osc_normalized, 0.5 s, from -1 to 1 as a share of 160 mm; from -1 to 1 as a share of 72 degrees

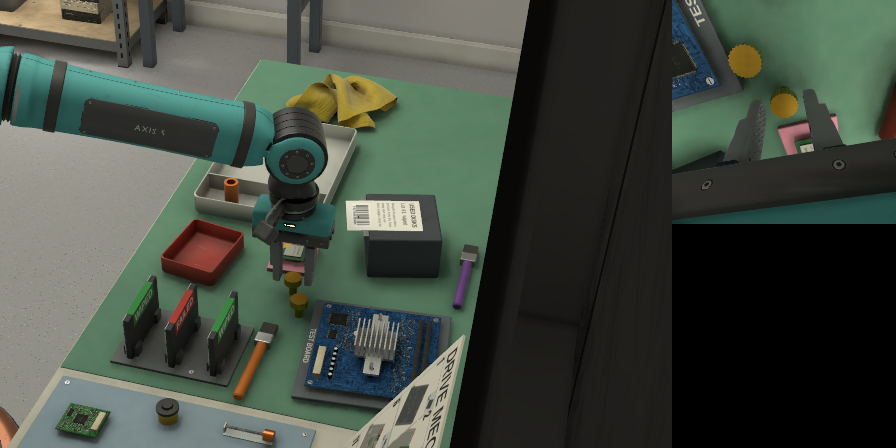R 694 268 37, 0 0 -100, -100 -8 0, 36. Camera 1078 -896 1056, -21 77 -60, 96 29 3

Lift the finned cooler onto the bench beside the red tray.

[0.461, -0.286, 0.259, -0.001, 0.002, -0.577, -0.23]
